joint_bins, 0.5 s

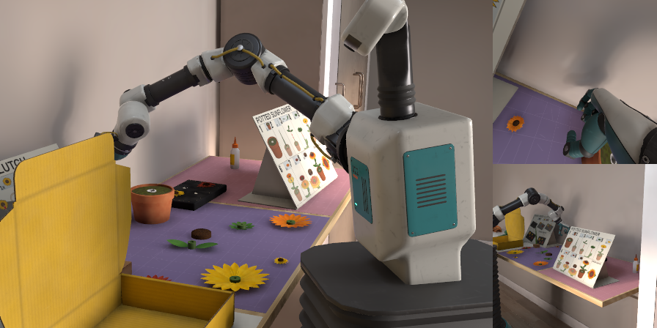R joints -34 135 70 -70 35 -129, 573 -530 112, -4 -4 -100, 71 -70 0, 27, tips 16 18 107, 16 76 108, 6 43 74, -10 40 66, -22 39 59. Torso joints 225. Base. Camera 544 1040 573, -20 -95 -24, -98 21 2

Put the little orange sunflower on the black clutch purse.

100 149 137 154 82 108 72 128 128 128 128 128 128 128 128 128 128 128 128 128 128 128 128 128 128 128
